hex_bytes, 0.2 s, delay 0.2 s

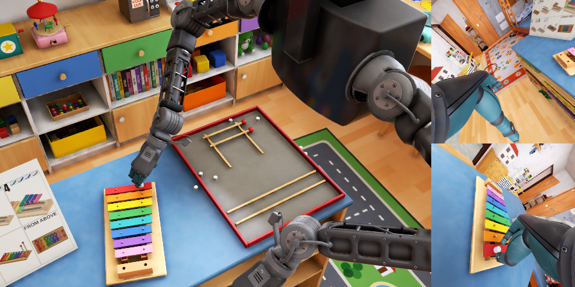R -230 1101 930, -32 94 8, -40 -6 -92, 11, tips 15 29 124, 15 66 126, 7 43 73, -10 40 66. L 75 932 443, 0 100 0, 86 0 50, 96, tips 15 12 123, 21 -106 124, 4 -106 125, -13 -107 122. Camera 1171, 1 71 71, 100 -1 0

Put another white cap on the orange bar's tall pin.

9A167275F7A380A707E3F800800800800800800800800800800800800800800800800800800000800800800800800800800800800800800800
